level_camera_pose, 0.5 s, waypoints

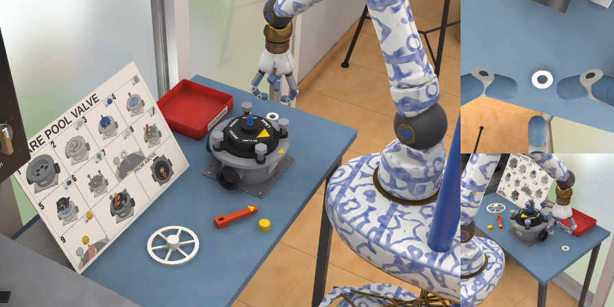R 116 1096 1528, 0 100 1, -76 0 65, 39, tips 0 -28 133, 23 14 133, -24 14 133. Base. Camera 1195, 0 64 76, 100 0 0
R529774632500600501424500565039t500500500i500500500m500500500 B500500500

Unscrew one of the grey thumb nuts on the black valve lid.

R530766620500600500519500598039
